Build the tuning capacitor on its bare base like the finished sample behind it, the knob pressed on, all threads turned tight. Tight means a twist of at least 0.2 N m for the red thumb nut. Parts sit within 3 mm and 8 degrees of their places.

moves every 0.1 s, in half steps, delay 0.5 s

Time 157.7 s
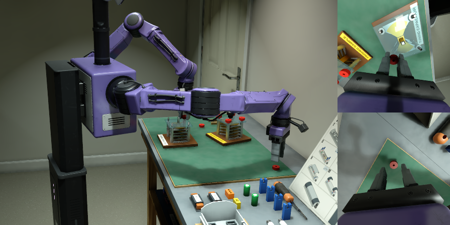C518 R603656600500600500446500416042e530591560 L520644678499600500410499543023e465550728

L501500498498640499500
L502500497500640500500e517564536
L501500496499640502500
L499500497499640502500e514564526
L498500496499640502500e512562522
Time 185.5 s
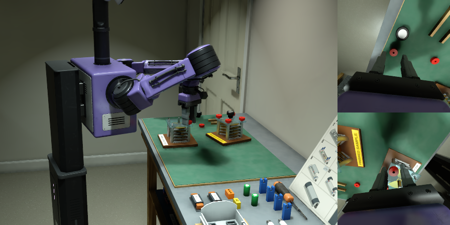C518 R525644661500600500446500416036e531565580 L528656751500600500546500411042e447607772

R500502500500362500500
R500500500500360500500e512544496
R500500500500360500500
R500500500500360500500
R500500500500370500500e508540498
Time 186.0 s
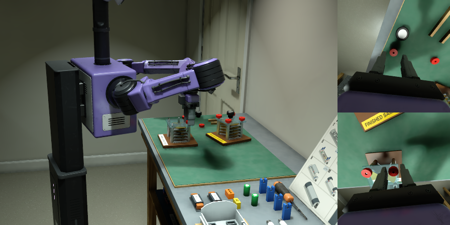C518 R524644661500600500548500412036e535576578 L528656751500600500546500411042e447607772

R498500499500408500500
R498500499500454500477
hold
hold
R500500500500500500500
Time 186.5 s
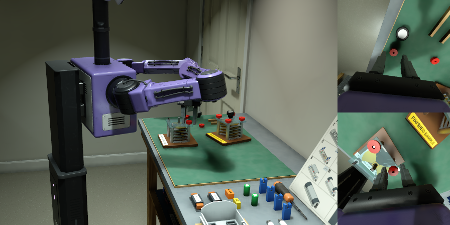C518 R525644661500600500600500498036e537584578 L528656751500600500546500411042e447607772

R500500500500508500500
R500500500500546500500
R500500500500592500500
R500500500500626500500e492464504
R500500500500638500500
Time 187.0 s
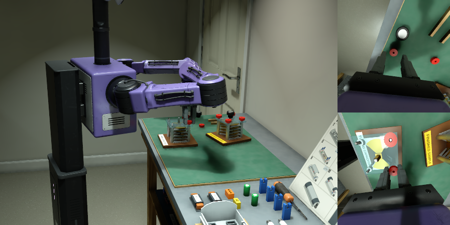C518 R524644660500600500596500528023e537586577 L528656751500600500546500411042e447607772

R500500500500640500500
R502500501500640500500e489460505
R502502501500638500500
R503502499500638500500
R503502499500638500500e486458507
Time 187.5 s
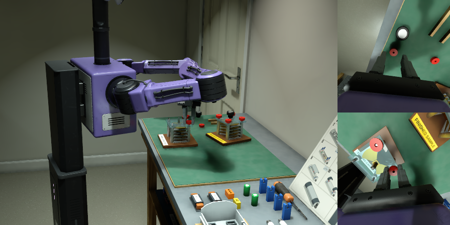C518 R524644660500600500593500464023e536581578 L527656751500600500546500411042e447607772

R503500499500640500500
R503502499500640500500e483458511
R501502498500640500500
R501502498500640500500e478454512
R501502498500640500500
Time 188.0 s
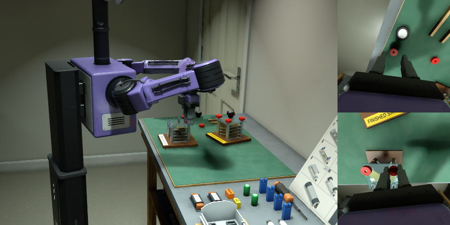C518 R524644661500600500515500401023e533571579 L527656751500600500546500411042e447607772

R501502498500638500500e473452516
R501502498500638500500
R501502498500638500500e467450521
R499502497500640500500
R499502497498640499500e459446528
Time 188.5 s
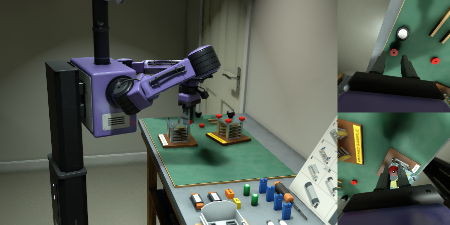C518 R524644661500600500421500439023e529561582 L527656751500600500546500411042e447607772

R499502497497640501500
R499502497499638502500
R499502497499638502500e445448540
R499502497499638502500
R499502497499640502500e440456547
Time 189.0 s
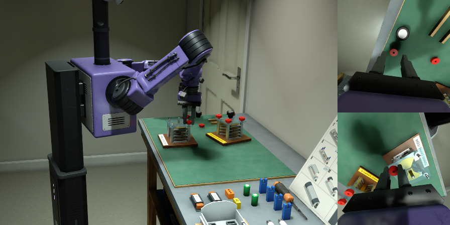C518 R524644661500600500408500538023e521549586 L528656751500600500546500411042e447607772

R498502499500640500500
R498502499498632499500e441466549
R498502499498592499500
hold
hold
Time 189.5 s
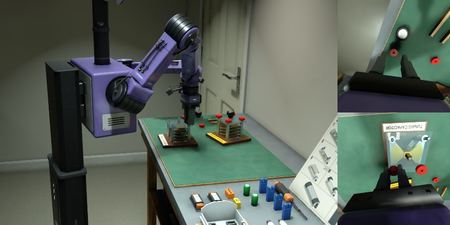C518 R525644661500600501488499599023e509538595 L527656751500600500546500411042e447607772

hold
hold
R498502499499500502513
hold
hold
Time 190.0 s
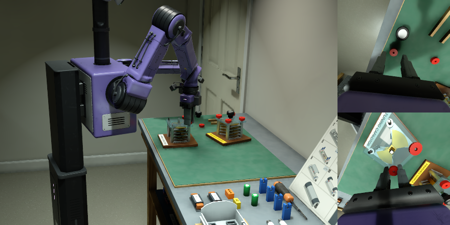C518 R525644661500600501548499588023e501534601 L528656751500600500546500411042e447607772

hold
R500498500498474499500
R500498500500428500500
R500500500500388500500
R500500500500366500500e564538451
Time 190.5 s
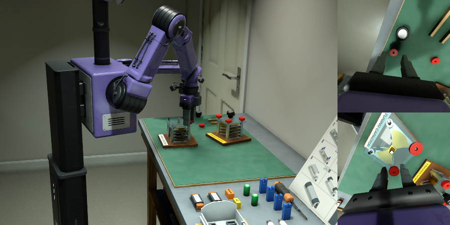C518 R524644661499600501549500587036e501534602 L528656751500600500546500411042e447607772

R500502500500362500500
R500500500500360500500
R500500500500362500500e559554455
R500500500500362500500
R500500500500362500500
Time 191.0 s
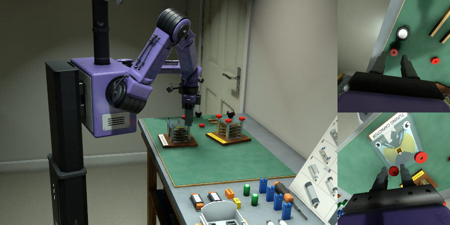C518 R524644661500600500496500600036e508537596 L528656751500600500546500411042e447607772

R501500498500362500500e545556468
R500500500500362500500
R500500500500362500500
R500500500500360500500e533554479
R500500500500360500500
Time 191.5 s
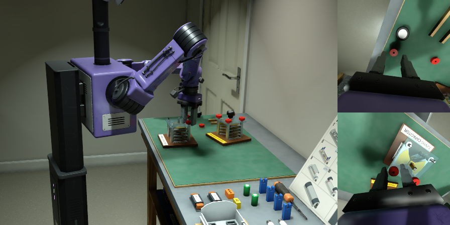C518 R524644661500600500411500545036e520549587 L528656751500600500546500411042e447607772

R500500500500362500500
R500500500500362500500e524550485
R500500500500362500500
R500500500500360500500
R500500500500360500500e518548491
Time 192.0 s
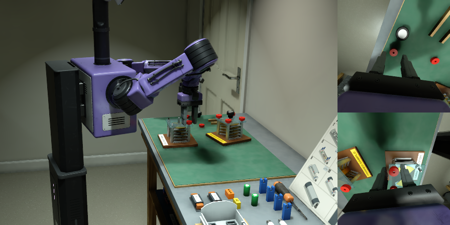C518 R524644661500600500417500444036e529561582 L528656751500600500546500411042e447607772

R500500500500360500500
R500500500500362500500
R500500500500362500500e513544494
R498500499500362500500
R498502499500360500500
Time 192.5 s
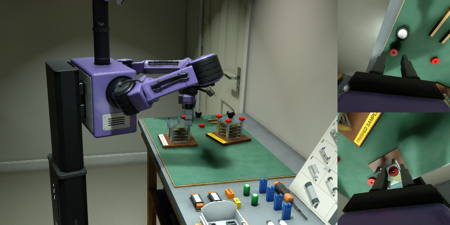C518 R525644661500600500508500400036e533571579 L528656751500600500546500411042e447607772

R500502500500360500500e511544495
R500500500500360500500
R500500500500388500500
R500500500500432500500
R500500500500472500477
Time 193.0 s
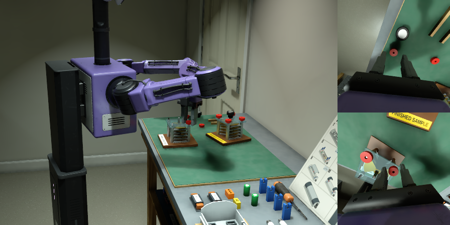C518 R524644660500600500590500457036e536580578 L528656751500600500546500411042e447607772

R500498500500494500500
R500500500
hold
R500500500500526500500
R500500500500570500500e497484501
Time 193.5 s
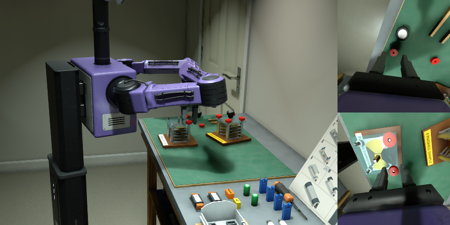C518 R525644660500600500596500528025e537586577 L528656751500600500546500411042e447607772

R500500500500612500500
R500500500500634500500
R500500500500638500500e491460503
R500500500500640500500
R502500501500640500500e489462505
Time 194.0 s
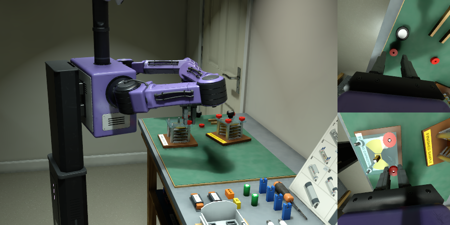C518 R524644660500600500599500514023e537585577 L528656751500600500546500411042e447607772

R502500501500640500500
R503500499500638500500e487460506
R503500499500638500500
R503500499500638500500e484458509
R501500498500640500500
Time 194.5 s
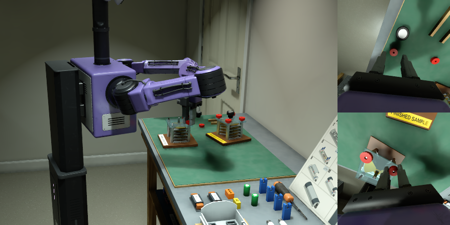C518 R524644661500600500563500422023e535577578 L527656751500600500546500411042e447607772

R501500498500640500500e481454511
R501500498500640500500
R501500498500640500500e474452514
R501500498500640500500
R501500498500638500500e468450519
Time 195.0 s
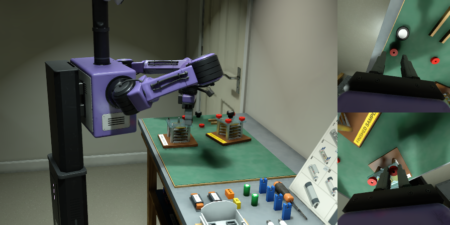C518 R524644661500600500463500407023e532567580 L527656751500600500546500411042e447607772

R499500497500638500500
R499500497500638500500e462448525
R499500497500640500500
R499500497500640500500e453446534
R499500497499640502500
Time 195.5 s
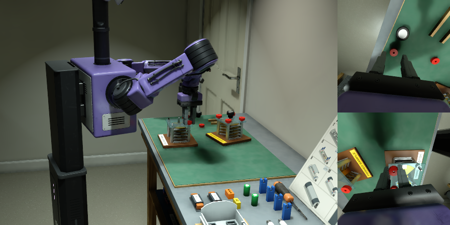C518 R524644661500600500401500487023e526556584 L527656751500600500546500411042e447607772

R499500497499640502500e446450541
R498500496499638502500
R497500498497638501500e439456548
R497500498499638502500
R498500499500614500500
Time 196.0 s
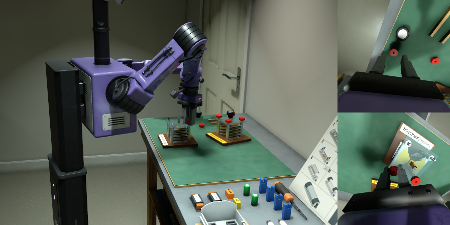C518 R525644661500600501440499580023e516544590 L528656751500600500546500411042e447607772

R498500499498570499500
hold
hold
hold
hold
